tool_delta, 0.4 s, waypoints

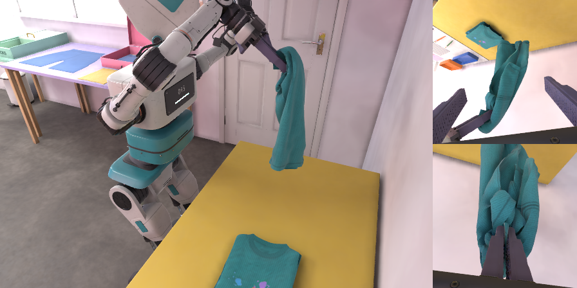R 197 305 893, 74 64 -21, 28 0 96, 5. L 148 343 1151, 18 54 -82, 84 35 41, 128. Base. Camera 811, -1 54 84, 100 1 0

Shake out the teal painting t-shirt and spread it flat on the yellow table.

R483497521500500500498 L493504517503493468492 B500500500
